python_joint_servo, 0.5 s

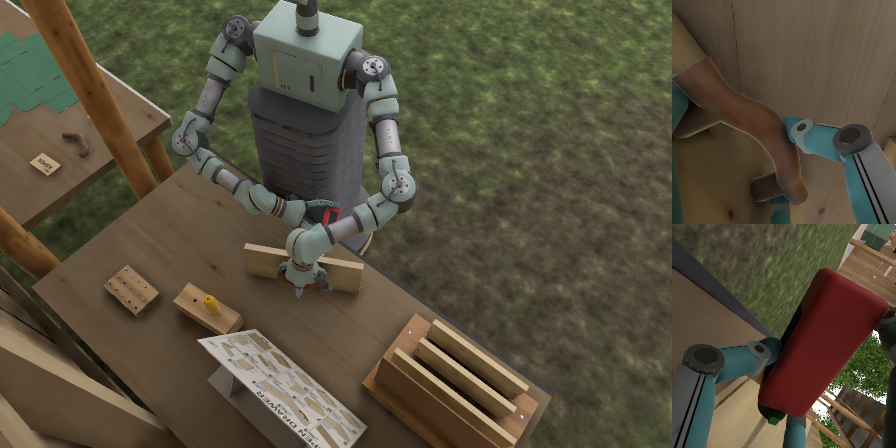R joints 58 11 -93 89 -78 33 116, 359 215 826, -25 87 -43, -6 43 90, 76, tips 0 -9 144, 58 39 150, -43 41 151. L joints 79 37 -88 78 -126 93 32, 592 241 845, 7 -6 -100, 95 31 5, 81, tips 0 5 145, 59 -29 147, -63 -41 147. Torso joints 357. Base. Camera 1077 547 2141, -48 -20 -86, -41 91 2
right.servo_j([1.013, 0.190, -1.624, 1.553, -1.366, 0.580, 2.017])
right.gripper.move(0.076)
right.move_thumb(0.000, -0.009, 0.144)
right.move_index(0.058, 0.039, 0.150)
right.move_middle(-0.043, 0.041, 0.151)
left.servo_j([1.370, 0.651, -1.538, 1.368, -2.196, 1.615, 0.550])
left.gripper.move(0.081)
left.move_thumb(0.000, 0.005, 0.145)
left.move_index(0.059, -0.029, 0.147)
left.move_middle(-0.063, -0.041, 0.147)
torso.move(0.357)
base.move(0.000, 0.000, 0.000)

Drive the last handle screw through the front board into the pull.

right.servo_j([1.020, 0.195, -1.627, 1.565, -1.366, 0.581, 2.026])
right.gripper.move(0.062)
right.move_thumb(0.000, 0.023, 0.117)
right.move_index(0.038, 0.016, 0.152)
right.move_middle(-0.028, 0.010, 0.150)
left.servo_j([1.371, 0.637, -1.543, 1.336, -2.181, 1.606, 0.492])
left.gripper.move(0.066)
left.move_thumb(0.000, -0.025, 0.121)
left.move_index(0.030, -0.018, 0.149)
left.move_middle(-0.035, -0.018, 0.151)
